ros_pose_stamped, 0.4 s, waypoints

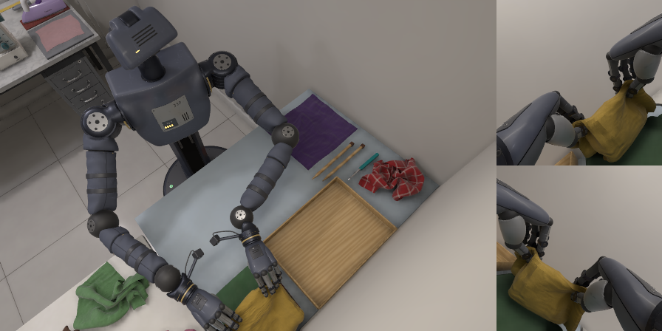R 783 -114 915, 65 36 -67, 59 32 74, 4, tips 15 38 125, 22 56 127, 5 57 127, -13 47 122, -28 49 109. L 760 3 916, 74 -7 -67, -67 6 -74, 0, tips 15 -38 124, 22 -53 126, 3 -53 127, -13 -47 122, -27 -49 109. Base. Camera 844 -22 1835, -45 17 -88, 47 88 -8
right_pose: {position: {x: 0.7829, y: -0.1139, z: 0.9155}, orientation: {x: 0.465, y: 0.787, z: 0.349, w: 0.207}}
right_gripper: {position: 0.0039}
right_thumb: {thumb_x: 0.0151, thumb_y: 0.0379, thumb_z: 0.1249}
right_index: {index_x: 0.0224, index_y: 0.0560, index_z: 0.1272}
right_middle: {middle_x: 0.0047, middle_y: 0.0575, middle_z: 0.1272}
right_ring: {ring_x: -0.0126, ring_y: 0.0467, ring_z: 0.1220}
right_little: {little_x: -0.0281, little_y: 0.0490, little_z: 0.1087}
left_pose: {position: {x: 0.7597, y: 0.0029, z: 0.9159}, orientation: {x: -0.615, y: 0.677, z: -0.299, w: 0.273}}
left_gripper: {position: 0.0002}
left_thumb: {thumb_x: 0.0150, thumb_y: -0.0381, thumb_z: 0.1244}
left_index: {index_x: 0.0217, index_y: -0.0530, index_z: 0.1265}
left_middle: {middle_x: 0.0026, middle_y: -0.0535, middle_z: 0.1266}
left_ring: {ring_x: -0.0128, ring_y: -0.0474, ring_z: 0.1220}
left_little: {little_x: -0.0272, little_y: -0.0491, little_z: 0.1094}
base: {forward: 0.0000, left: 0.0000, turn_left: 0.000}

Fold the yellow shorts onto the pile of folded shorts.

right_pose: {position: {x: 0.7563, y: -0.1195, z: 0.8926}, orientation: {x: 0.465, y: 0.784, z: 0.353, w: 0.211}}
right_gripper: {position: 0.0000}
right_thumb: {thumb_x: 0.0197, thumb_y: 0.0756, thumb_z: 0.1039}
right_index: {index_x: 0.0184, index_y: 0.0283, index_z: 0.1141}
right_middle: {middle_x: 0.0050, middle_y: 0.0426, middle_z: 0.1196}
right_ring: {ring_x: -0.0126, ring_y: 0.0466, ring_z: 0.1220}
right_little: {little_x: -0.0279, little_y: 0.0489, little_z: 0.1087}
left_pose: {position: {x: 0.7341, y: -0.0019, z: 0.8929}, orientation: {x: -0.614, y: 0.675, z: -0.304, w: 0.275}}
left_gripper: {position: 0.0000}
left_thumb: {thumb_x: 0.0204, thumb_y: -0.0742, thumb_z: 0.1053}
left_index: {index_x: 0.0183, index_y: -0.0280, index_z: 0.1145}
left_middle: {middle_x: 0.0047, middle_y: -0.0404, middle_z: 0.1196}
left_ring: {ring_x: -0.0125, ring_y: -0.0476, ring_z: 0.1213}
left_little: {little_x: -0.0271, little_y: -0.0494, little_z: 0.1094}
